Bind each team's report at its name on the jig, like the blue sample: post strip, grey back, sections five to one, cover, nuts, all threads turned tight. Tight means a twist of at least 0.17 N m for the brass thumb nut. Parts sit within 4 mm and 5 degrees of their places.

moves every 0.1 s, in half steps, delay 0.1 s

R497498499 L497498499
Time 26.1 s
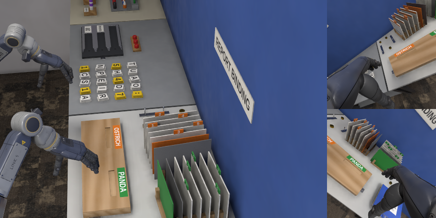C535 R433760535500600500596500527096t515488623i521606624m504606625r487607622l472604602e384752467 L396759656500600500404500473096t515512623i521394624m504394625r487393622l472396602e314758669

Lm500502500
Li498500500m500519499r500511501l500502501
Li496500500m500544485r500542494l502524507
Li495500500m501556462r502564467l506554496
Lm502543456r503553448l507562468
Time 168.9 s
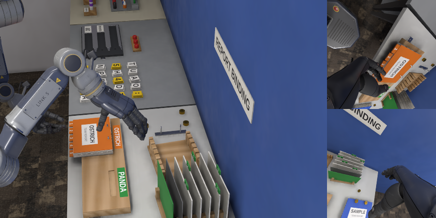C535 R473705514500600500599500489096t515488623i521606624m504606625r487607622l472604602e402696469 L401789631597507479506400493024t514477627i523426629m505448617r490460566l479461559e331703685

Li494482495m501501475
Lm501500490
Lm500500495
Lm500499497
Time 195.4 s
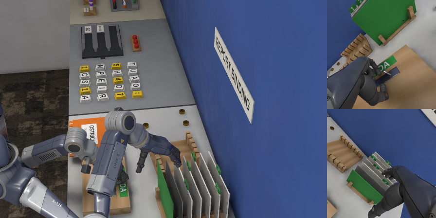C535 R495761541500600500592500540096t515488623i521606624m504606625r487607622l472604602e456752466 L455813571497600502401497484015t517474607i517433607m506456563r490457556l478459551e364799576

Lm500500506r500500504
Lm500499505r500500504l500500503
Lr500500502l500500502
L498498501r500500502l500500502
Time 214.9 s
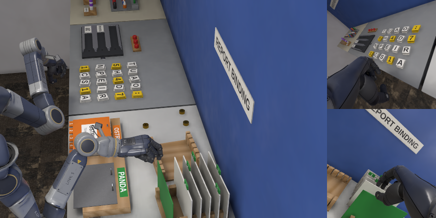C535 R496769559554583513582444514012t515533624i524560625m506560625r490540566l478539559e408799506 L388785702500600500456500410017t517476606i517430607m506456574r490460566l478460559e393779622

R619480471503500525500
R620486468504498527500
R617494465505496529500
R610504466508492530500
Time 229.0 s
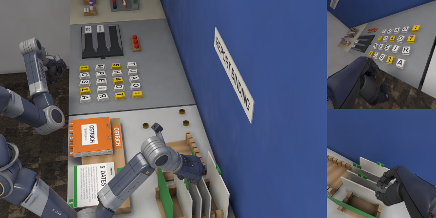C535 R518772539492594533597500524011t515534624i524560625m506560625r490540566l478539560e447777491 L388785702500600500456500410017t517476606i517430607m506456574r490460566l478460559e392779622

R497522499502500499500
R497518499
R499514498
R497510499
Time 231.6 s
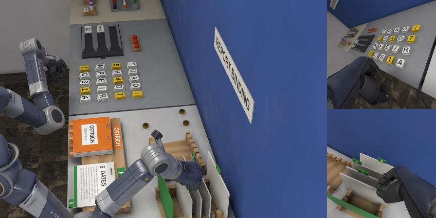C535 R518777539492594533597500524000t515540624i524554625m506554625r490540563l479539557e443781490 L388785702500600500456500410017t517476606i517430607m506456574r490460566l478460559e392779622

Rr500500497l500500498
R496494497r500500497l500500498
R497490499
R499480498r500501498l500501498
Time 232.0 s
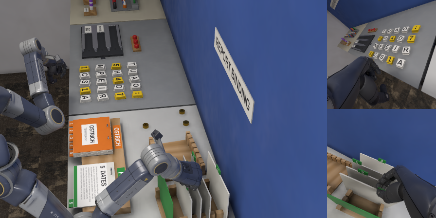C535 R518777539492594533597500524000t514540624i524553625m506554625r490540560l479539554e443781490 L388785702500600500456500410017t517476606i517430607m506456574r490460566l478460559e392779622

R497470499
R497458499
R497446499r499501499l500501499e528468498
R496436497e534460497
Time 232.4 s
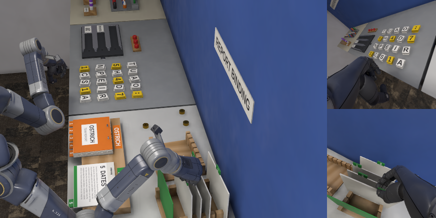C535 R518771539492594533597500524000t514540624i524553625m506554625r490541558l479540552e446778491 L388785702500600500456500410017t517476606i517430607m506456574r490460566l478460559e392779622

R498424496
R499414498m500489494r500501499l500501499
R497406499
R493412504509500496500
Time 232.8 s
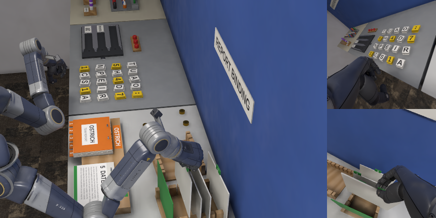C535 R518755539492594534597500524000t515540624i524554625m506553625r490542557l478541551e454768491 L388785702500600500456500410017t517476606i517430607m506456574r490460566l478460559e393779622

R484422512528500484500
R467436527538502473500
R449444545540504467500
R433456559537508466500
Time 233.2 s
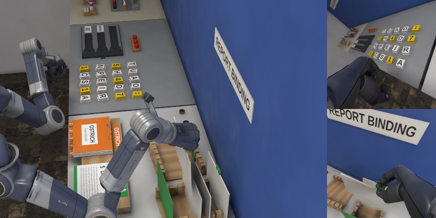C535 R515738543502587549596485522000t515540624i524554625m507553625r490542556l478542551e455766493 L388785702500600500456500410017t517476606i517430607m506456574r490460566l478460559e393779622

R421470565534510465500
R408486567529512464500
R402498563525512464500
R398510556523514464500
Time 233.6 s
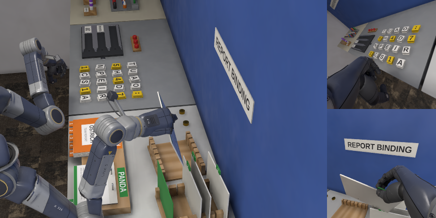C535 R499731558528569567589456508000t515540624i524554625m507553625r490542556l478542551e443781500 L388785702500600500456500410017t517476606i517430607m506456574r490460566l478460559e393779622

R395520549520516464500
R399528538515516466500
R408534527512514470500
R419536517508514471500
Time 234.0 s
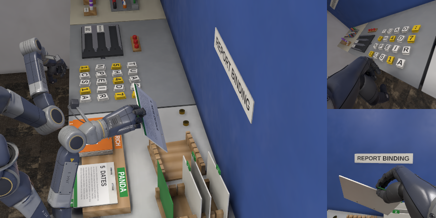C535 R478734569551548571575434491000t515540624i524554625m507553625r490542556l478542551e417797502 L387785702500600500456500410017t517476606i517430607m506456574r490460566l478460559e393779622

R427538511506512475500
R432540506504512476500
R437542504504512476500
R438542501504512476500
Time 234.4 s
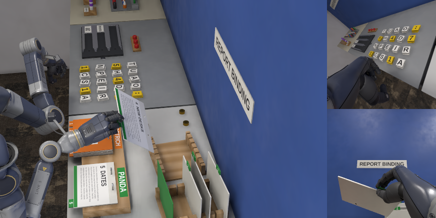C535 R462742573566534568559422481000t515541624i524554625m507553625r490542556l478542551e392802491 L387785702500600500456500410017t517476606i517430607m506456574r490460566l478460559e393779622

R437546498502512477500
R434554492501512475500
R427564487499514471500
R421574480498516468500
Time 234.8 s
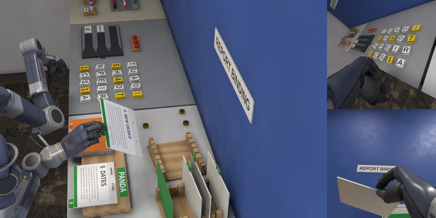C535 R447752573576520562543413476000t515541624i524554625m508554625r490542556l478542551e378800479 L388785702500600500456500410017t517476606i517430607m506456574r490460566l478460559e393779622

R422580476496516464500
R425586470493514463500
R432590464491514462500e488488479
R441592462487516460500
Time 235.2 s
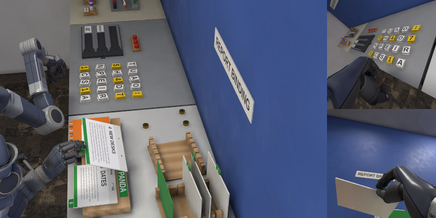C535 R430769569584503554518404477000t515541624i524554626m508554626r490542556l478542551e374796469 L387785702500600500456500410017t517476606i517430607m506456574r490460566l478460559e393779622

R456590464482514458500e514502493
R474578468479512461500e530506494
R492556479481510469500e530506499
R504534489485506478500e521504501
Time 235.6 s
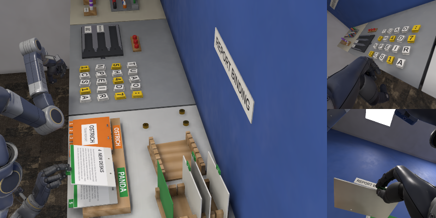C535 R419788562586484549488401490000t515541624i524554626m508554626r490542556l478542551e375795466 L387785702500600499456500410017t517476606i517430607m506456574r490460566l478460559e393779622

hold
Rt503521491m497487492r500501499
R500498496502502499500
hold
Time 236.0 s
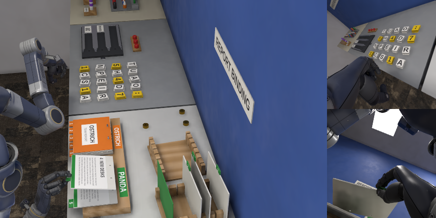C535 R419792561585480548479402497000t515541623i524554626m507555626r490542556l478542551e378796466 L388785702500600500456500410017t517476606i517430607m506456574r490460566l478460559e393779622

hold
Ri497487494m502488493
hold
R501498497
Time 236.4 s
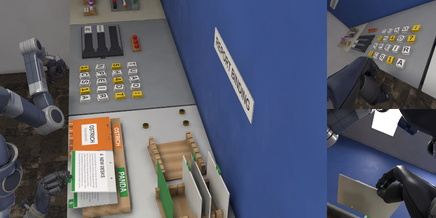C535 R419792560586479548478402497000t514541623i524554625m503554625r490543556l478542550e378796467 L388785702500600500456500410017t517476606i517430607m506456574r490460566l478460559e393779622

hold
hold
hold
R499512498502502499500
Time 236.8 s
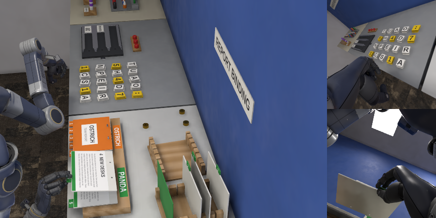C535 R420792560586479547478402497000t514541623i524554625m504554625r490543556l478542550e378796466 L388785702500600500456500410017t517476606i517430607m506456574r490460566l478460559e393779622

R498524501504504500500
R499522503
R500516500
R499512498
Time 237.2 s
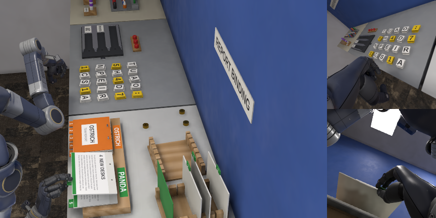C535 R420796561586479546478402495000t514542623i524554625m504554625r490543556l478542550e380797470 L388785702500600500456500410017t517476606i517430607m506456574r490460566l478460559e393779622

R498510496
R498508496
R498506496
R499504498
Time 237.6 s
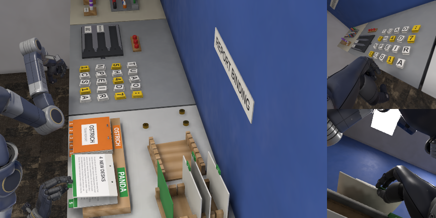C535 R420798561586479546479402495000t514542623i524554625m504554625r490543556l478542550e380798471 L388785702500600500456500410017t517476606i517430607m506456574r490460566l478460559e393779622

R498506501t505519492i496486494
R498512501
R499516498
R500518496
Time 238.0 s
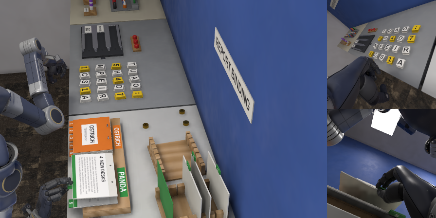C535 R419800561586479546478402495000t514542623i524554625m504554625r490543556l478542550e381798472 L388785702500600500456500410017t517476606i517430607m506456574r490460566l478460559e393779622

R500520496
R499512498
Rt503519492i498492497m501488494
hold
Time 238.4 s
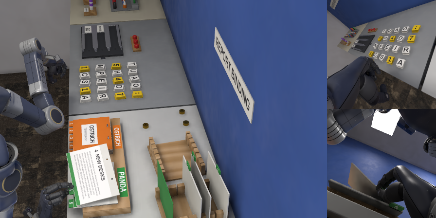C535 R420804561586478546478403495000t515543623i522548623m504553625r490543556l478542550e382799474 L388785702500600500456500410017t517476606i517430607m506456574r490460566l478460559e393779622

hold
hold
hold
R499500498
